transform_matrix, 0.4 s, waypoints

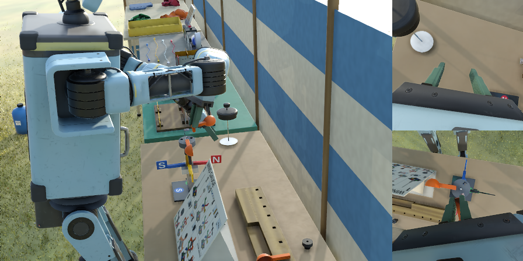R 349 105 976, -33 -8 -94, -22 97 -1, 11. L 477 308 825, 49 -10 -87, -17 -99 2, 60. Base. Camera -43 -1413 1644, 23 88 -41, 96 -28 -7
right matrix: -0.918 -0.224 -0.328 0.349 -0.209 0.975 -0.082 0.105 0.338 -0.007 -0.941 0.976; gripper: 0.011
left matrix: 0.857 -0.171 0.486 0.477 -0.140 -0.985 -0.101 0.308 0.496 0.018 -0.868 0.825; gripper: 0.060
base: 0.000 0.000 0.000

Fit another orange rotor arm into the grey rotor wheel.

right matrix: -0.875 -0.368 -0.314 0.341 -0.344 0.930 -0.131 0.118 0.340 -0.007 -0.940 0.958; gripper: 0.000
left matrix: 0.857 -0.172 0.486 0.477 -0.140 -0.985 -0.101 0.308 0.496 0.018 -0.868 0.825
